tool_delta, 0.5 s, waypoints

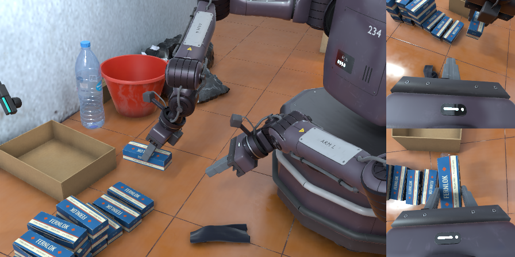R -92 665 971, -42 89 18, 42 1 91, 50. L 71 639 854, -73 67 12, 15 0 99, 0. Camera 798, 2 52 86, 100 -4 0

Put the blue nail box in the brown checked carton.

R669490586524500454497 L500500500
